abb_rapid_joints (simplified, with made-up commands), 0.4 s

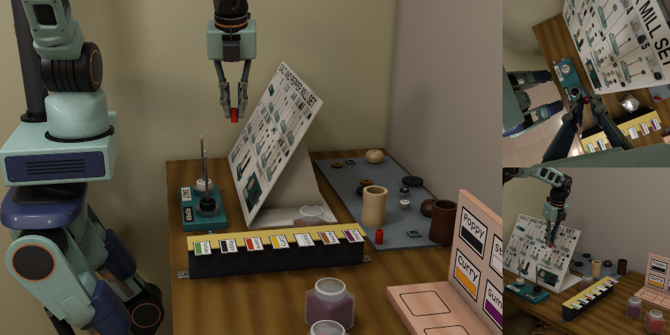R joints 102 39 97 120 -26 66 -74, 365 -100 272, 4 25 -97, 99 -14 0, 15. Torso joints 374. Base. Camera 235 -1287 599, 13 92 -36, 99 -14 -1
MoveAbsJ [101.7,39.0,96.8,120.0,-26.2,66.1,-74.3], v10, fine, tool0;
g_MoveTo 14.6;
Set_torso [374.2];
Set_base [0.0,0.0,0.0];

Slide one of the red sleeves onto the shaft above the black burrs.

MoveAbsJ [108.1,41.7,100.5,133.2,-29.8,61.2,-77.8], v300, fine, tool0;
g_MoveTo 9.9;
